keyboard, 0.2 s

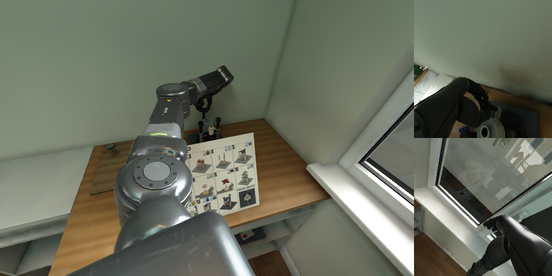R 498 176 -88, 0 100 0, 91 0 42, 96, tips 15 -12 123, 21 106 124, 4 106 125, -13 107 122, -28 104 102. L -19 456 760, 0 100 0, 90 0 -43, 18, tips 16 -29 124, 24 -63 125, 6 -62 125, -10 -43 56, -22 -42 51. Base. Head 65 41. Camera 1484, 0 65 76, 100 0 0

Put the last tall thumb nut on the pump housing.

L> f4 x15
